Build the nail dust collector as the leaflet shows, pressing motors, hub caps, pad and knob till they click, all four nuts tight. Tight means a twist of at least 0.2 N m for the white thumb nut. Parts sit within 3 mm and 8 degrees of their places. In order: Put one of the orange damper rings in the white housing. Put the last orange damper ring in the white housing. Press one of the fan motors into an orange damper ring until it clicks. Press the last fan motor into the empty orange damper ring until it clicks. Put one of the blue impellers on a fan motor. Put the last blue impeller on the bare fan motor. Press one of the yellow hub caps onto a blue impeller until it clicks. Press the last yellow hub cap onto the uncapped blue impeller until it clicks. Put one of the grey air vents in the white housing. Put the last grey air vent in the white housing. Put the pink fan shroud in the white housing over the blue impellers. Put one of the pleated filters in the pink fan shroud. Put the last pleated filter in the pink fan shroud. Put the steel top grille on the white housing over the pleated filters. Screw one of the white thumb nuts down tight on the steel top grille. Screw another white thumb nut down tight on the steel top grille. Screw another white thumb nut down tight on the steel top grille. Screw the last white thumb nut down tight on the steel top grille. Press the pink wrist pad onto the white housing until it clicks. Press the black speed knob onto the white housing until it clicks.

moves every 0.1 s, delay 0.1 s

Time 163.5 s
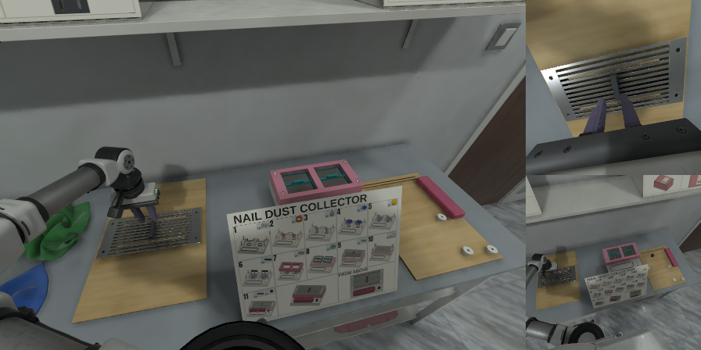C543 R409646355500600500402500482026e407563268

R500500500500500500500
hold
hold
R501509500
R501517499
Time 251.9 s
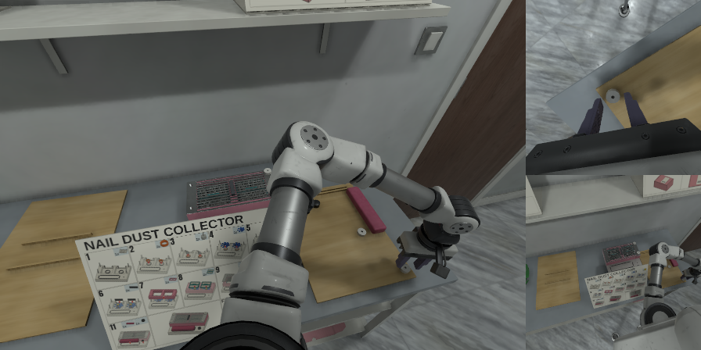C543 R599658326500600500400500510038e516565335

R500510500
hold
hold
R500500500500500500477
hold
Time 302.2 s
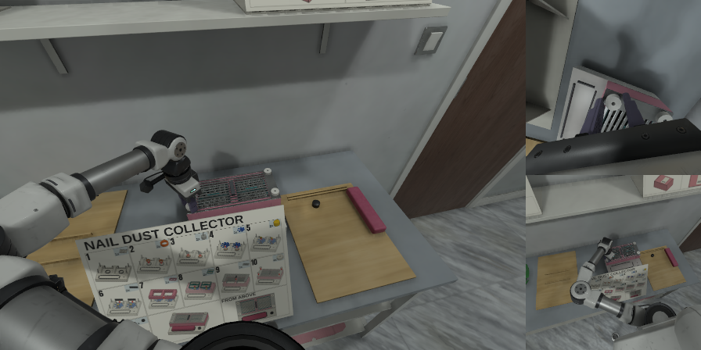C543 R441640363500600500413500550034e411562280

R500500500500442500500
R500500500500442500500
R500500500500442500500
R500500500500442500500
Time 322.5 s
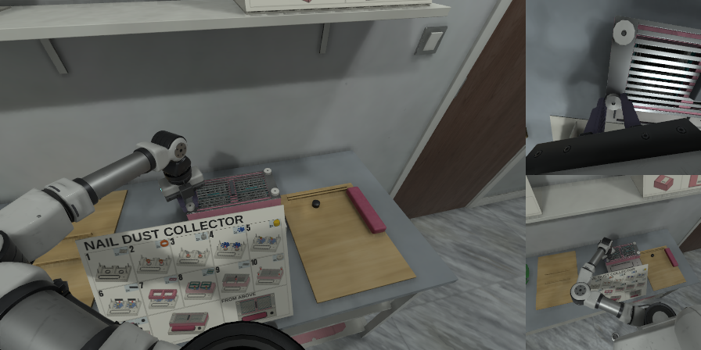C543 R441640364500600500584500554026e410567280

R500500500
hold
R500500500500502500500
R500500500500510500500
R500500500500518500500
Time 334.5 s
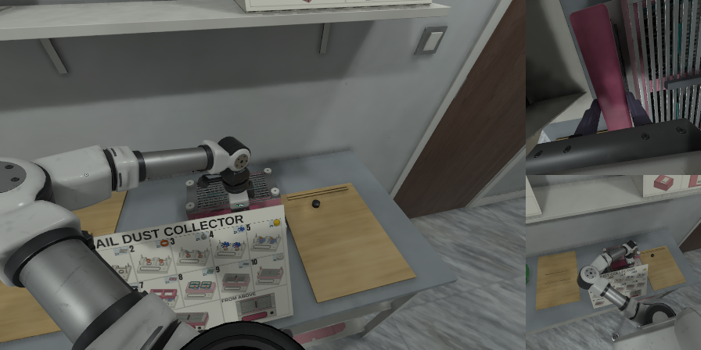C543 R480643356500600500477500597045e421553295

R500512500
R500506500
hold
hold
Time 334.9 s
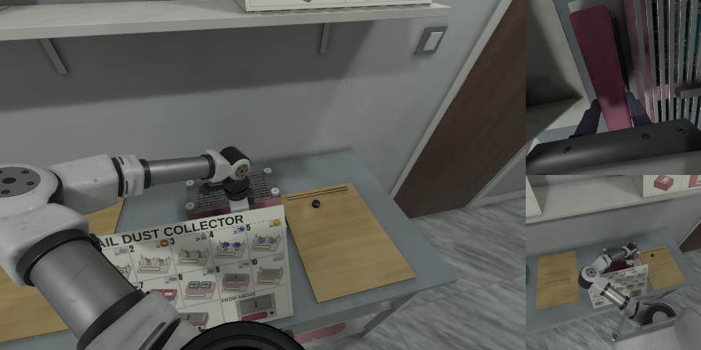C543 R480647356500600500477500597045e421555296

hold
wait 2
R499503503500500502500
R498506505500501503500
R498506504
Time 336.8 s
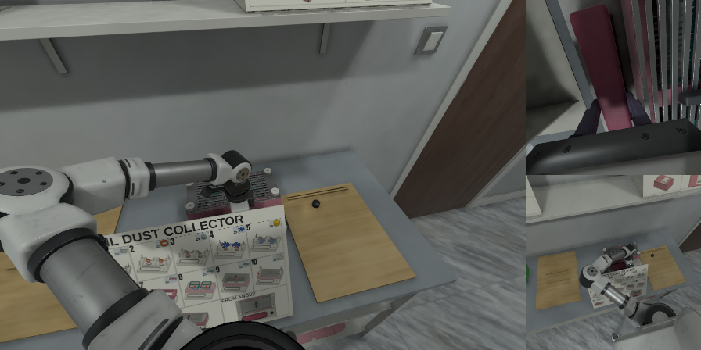C543 R480651357499600500478500598045e422557298

R500511500500500499500
hold
hold
hold
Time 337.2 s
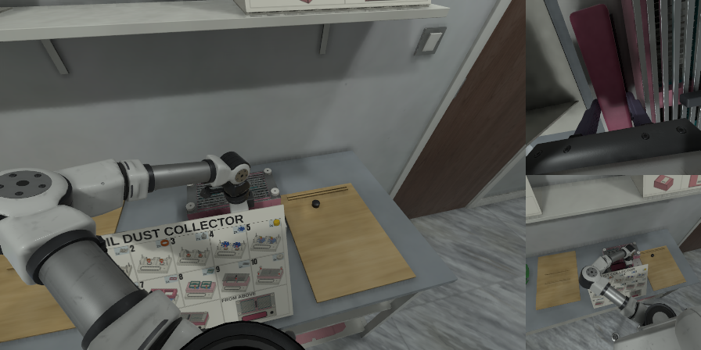C543 R480651358500600501478499598045e421558298

R501504501
R501499501
R501498501
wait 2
R501499501
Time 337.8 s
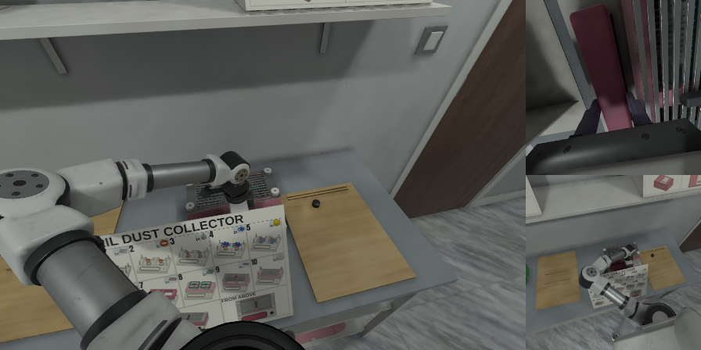C543 R480651357500600501478499598045e421557297

R501500501499500500510
R501500501499500500505
hold
hold
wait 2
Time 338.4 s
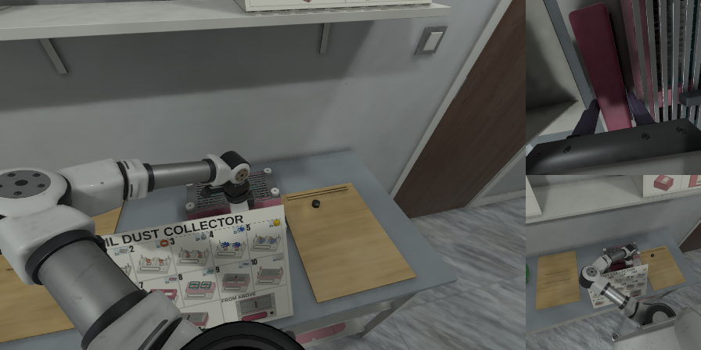C543 R480651357500600500478500598050e421558298

hold
hold
hold
R500490500
R500478500
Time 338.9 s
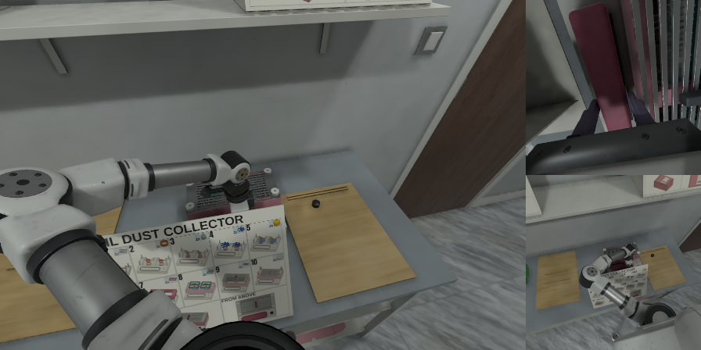C543 R480650357500600500478500598050e421557297

R501464500501501500500
R505458501500503500490
R517467507500509500500
R530482513500515500500
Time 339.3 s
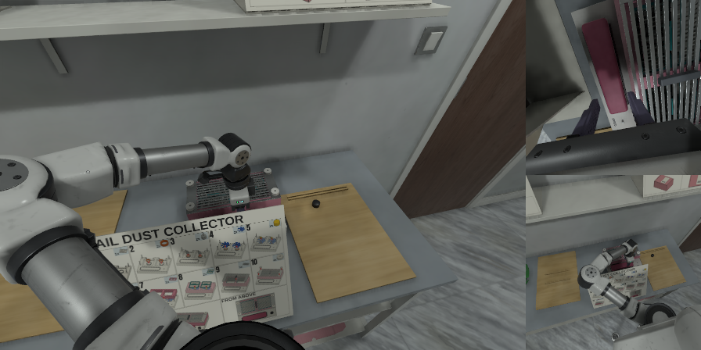C543 R483635359500600501483499599050e423549296

R537495515499519500500
R538499516500519500500
R538500515500519500500
R538500515500519500500
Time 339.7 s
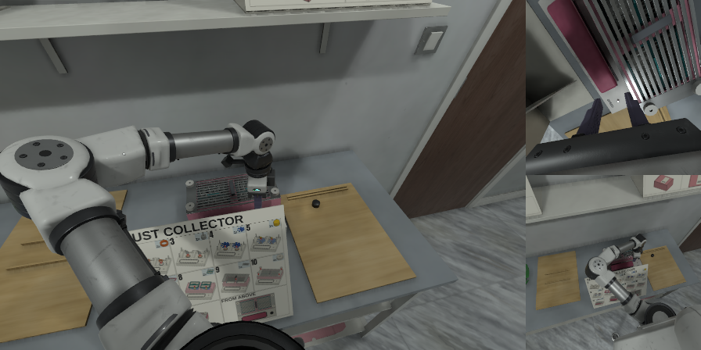C543 R496633364500600500507500600040e429551305

R538500516500519500500
R538501516501519500500
R537505516501519500500
R537510515500519499500
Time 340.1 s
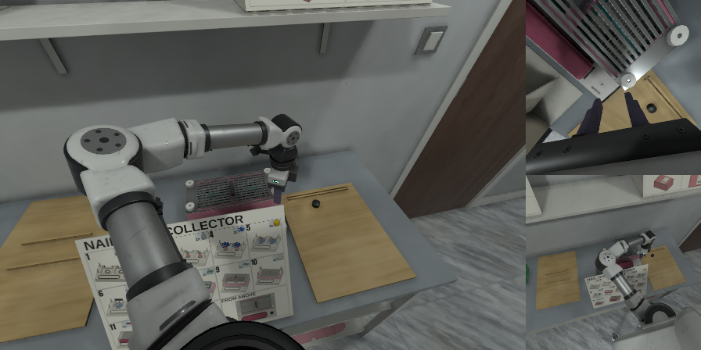C543 R512633371500600500534500594040e440554317

R538514515500519499500
R538516516501519500500
R538517516501519500500
R538518515500519500500
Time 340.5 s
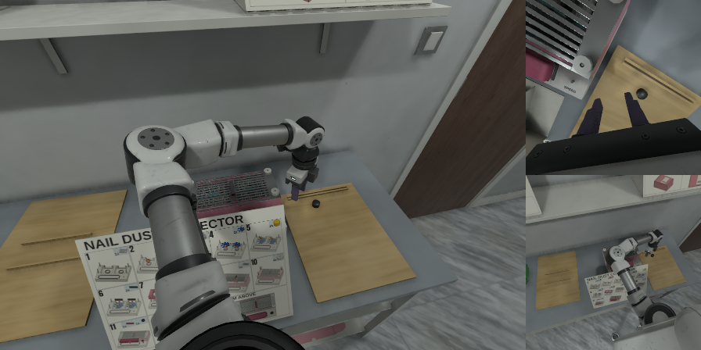C543 R528639377500600500559500581040e453560326

R536518515500518500500
R533516514501517499500
R526512511501514499500
R517509507501510500500
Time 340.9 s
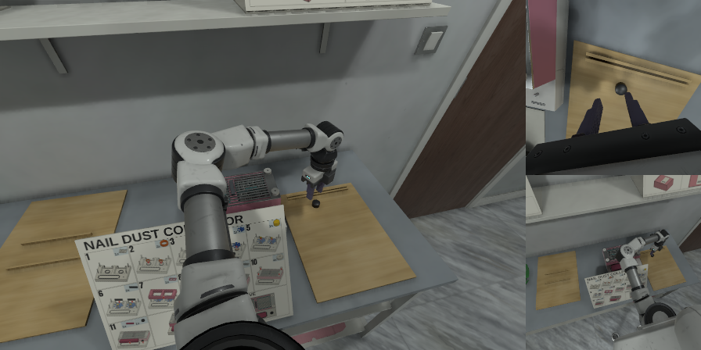C543 R543647383500600500579500562040e470568334

R509504504
hold
R500500500
hold
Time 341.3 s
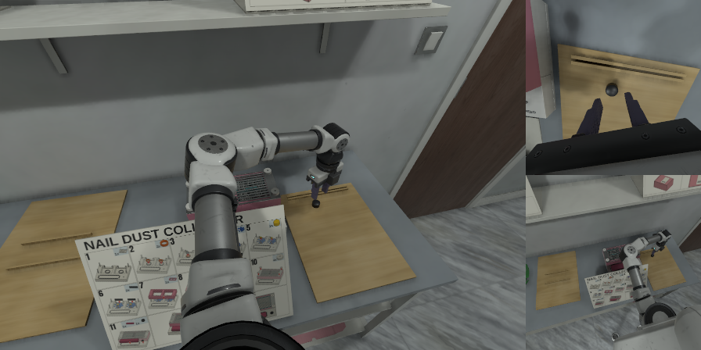C543 R546648384500600500581500559040e473569335

hold
hold
Re502493500
Re505485500
Re507477499
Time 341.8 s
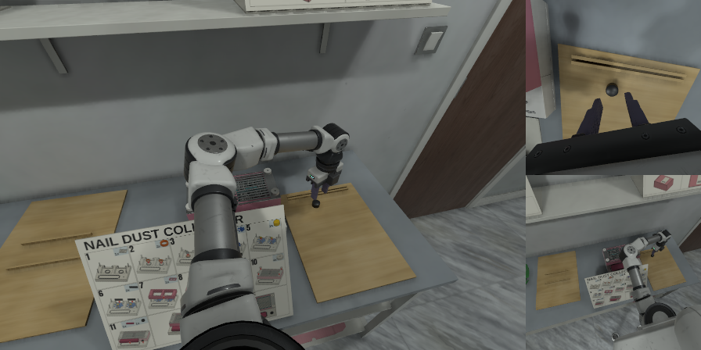C543 R546648384500600500581500559040e473567335

Re509477499
hold
hold
R499500500
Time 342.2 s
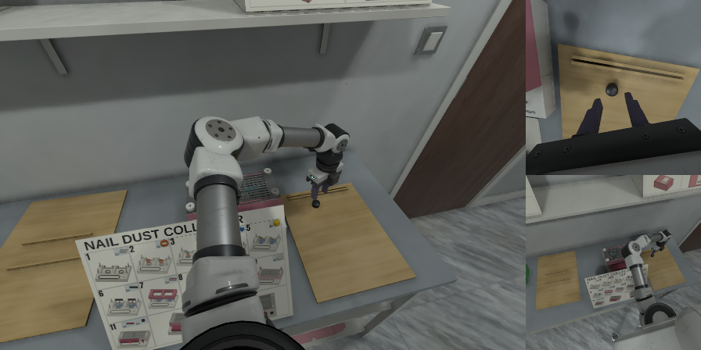C543 R546648385500600501581500559040e476561335

hold
hold
R499509500e502502501
R498517500e502508502
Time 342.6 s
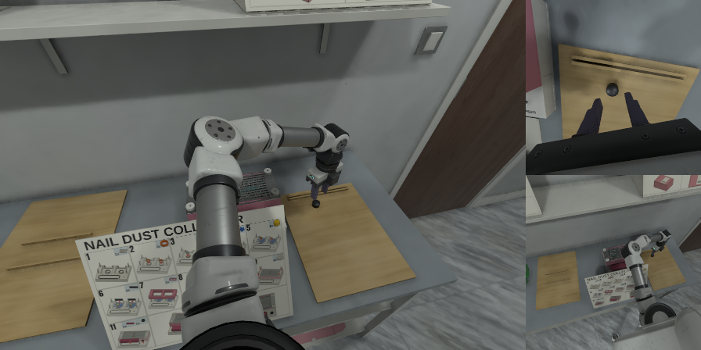C543 R546648384500600501581500559040e476561335

R498522500e501512502
R499522500e502512502
R499520500e503510502
R500517500e503510502
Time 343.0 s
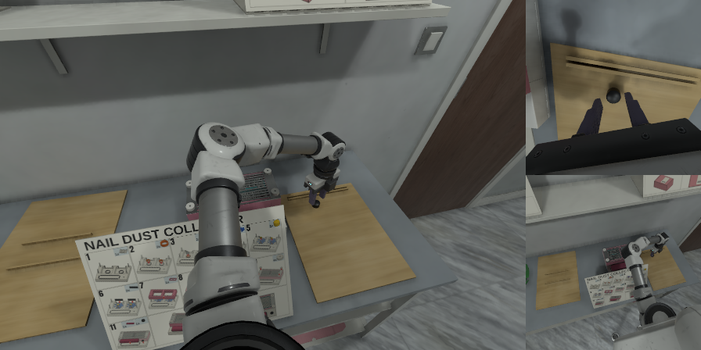C543 R545656384500600500581500559040e476565335

R500510500e502505501
R500504500
hold
R500500500499500500478
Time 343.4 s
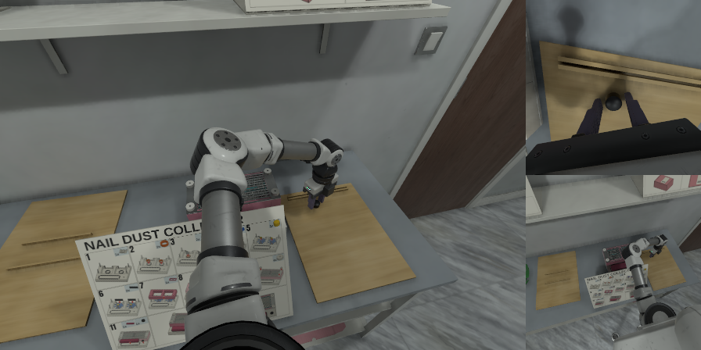C543 R545661384500600500581500559040e477567336

hold
hold
hold
hold
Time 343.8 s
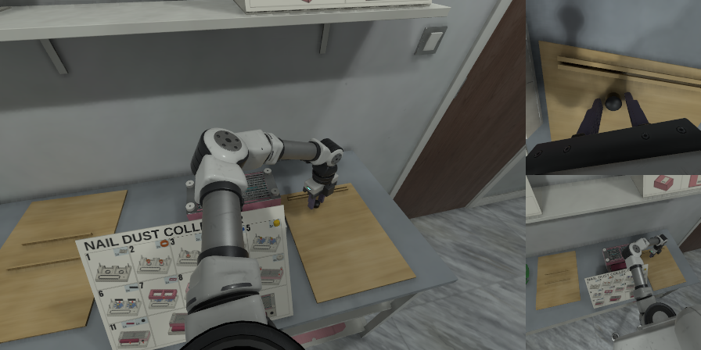C543 R545661384500600500581500559033e477567336

hold
hold
hold
R500490500
R499478499
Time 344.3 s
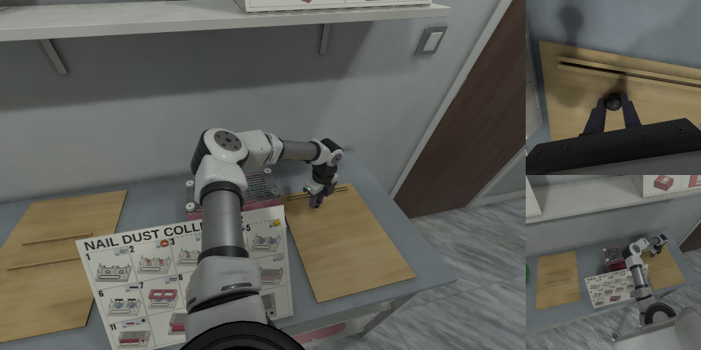C543 R545661384500600499581501559027e477567336

R495465497
R488459493
R474464487
R462474480
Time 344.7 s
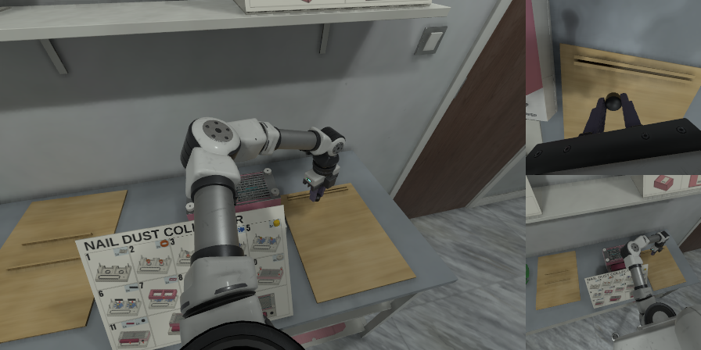C543 R541646383500600500581500559027e469557332

R455481476
R453483475
R453487474e454487472
R453493474e454498472
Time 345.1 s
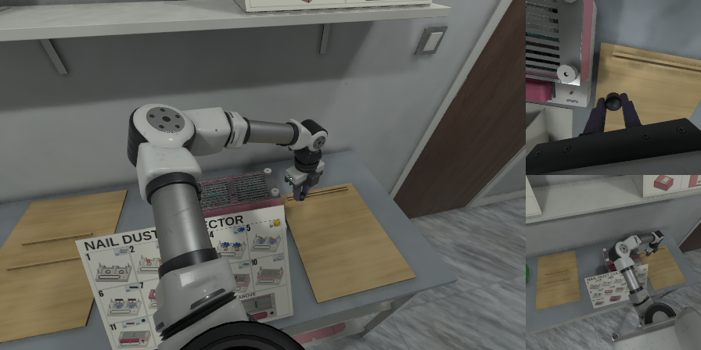C543 R523638373500600500581500559027e451549322

R458508478
R466522482
R480527489
R492522495
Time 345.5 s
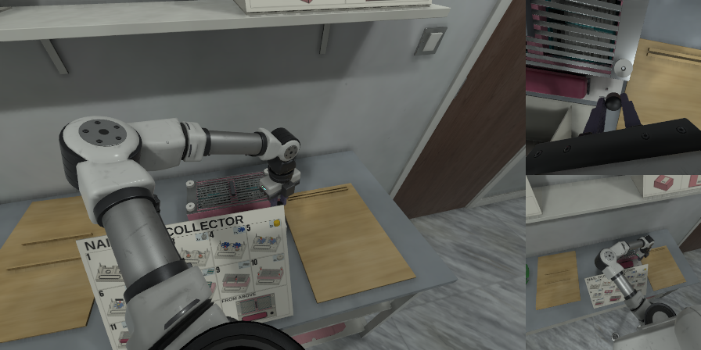C543 R507643364500600500581500559027e439552315

R499513499
R500506500
hold
hold
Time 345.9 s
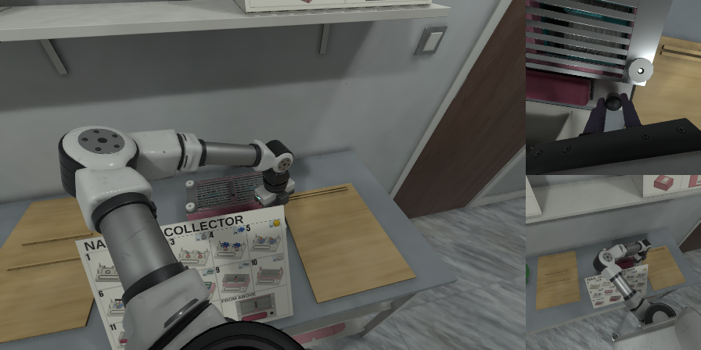C543 R506648363500600500581501559027e439553315

hold
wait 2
R500501500498500498500
R500502501495500496500
R500504501492500494500
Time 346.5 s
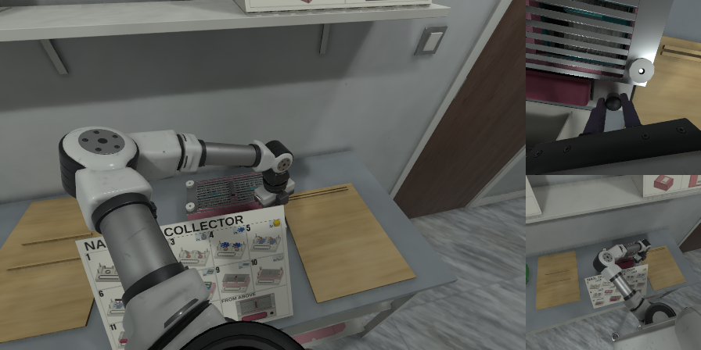C543 R506648363501600499581500559027e438554315

R500505501491500493500
R500504501492500493500
R500503501493500495500
R500503501
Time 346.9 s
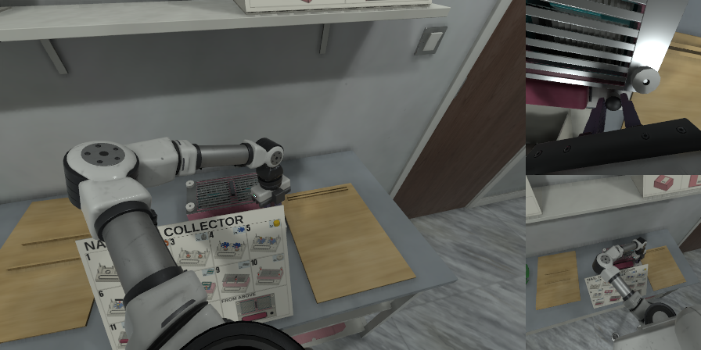C543 R506650364511598486581500559027e436562315

R500505500
R500504499
R501502498501500501500
R501500499505500503500
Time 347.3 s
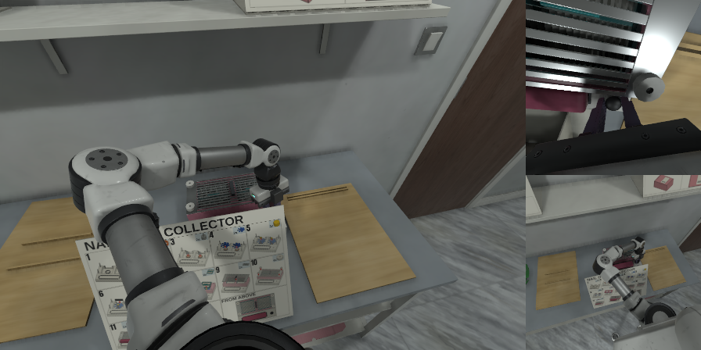C543 R506651364512598484581500559027e436563316

R501500499509500506500
R501501499510500507500
R500502499510500507500
R500502499506500505500
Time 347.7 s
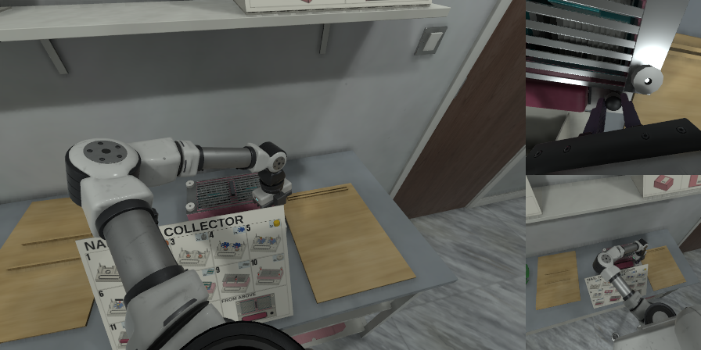C543 R506652364503600496581500559027e438557316

hold
R500501500
hold
hold
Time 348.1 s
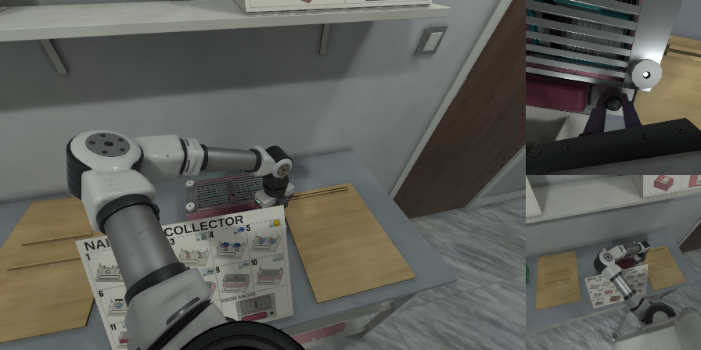C543 R506652363500600500581500559027e439556316

hold
R500503500
R500506500
R500508500
R500509500
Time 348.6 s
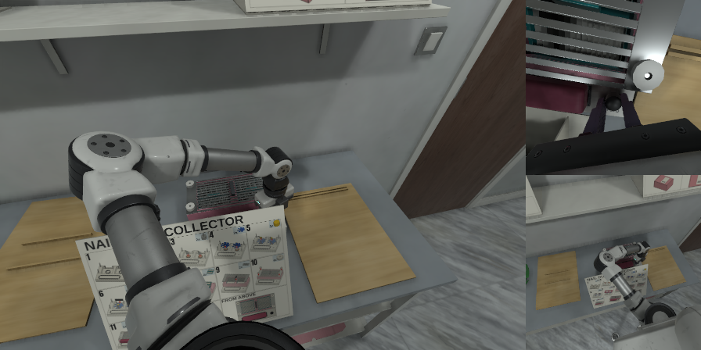C543 R506653364500600500581500559027e439557317

R500510500
hold
hold
R500504500
R500499500
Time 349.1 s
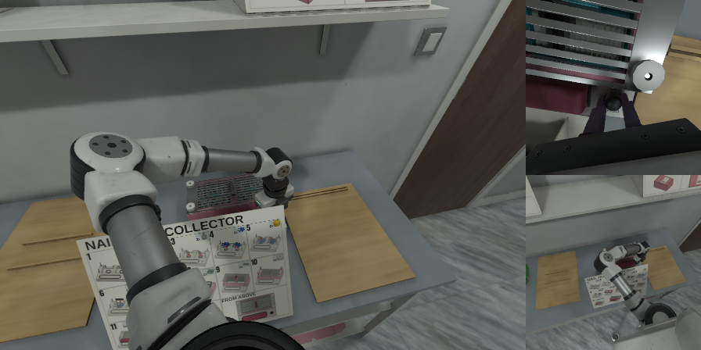C543 R506653364500600500581500559027e439557317

R500498500
hold
hold
R500499500
R500500500500500500512
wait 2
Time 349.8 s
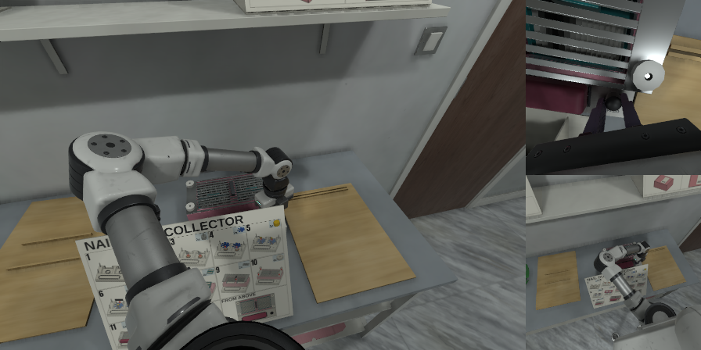C543 R506653364500600500581500559027e439557316

hold
hold
hold
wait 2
R500491500
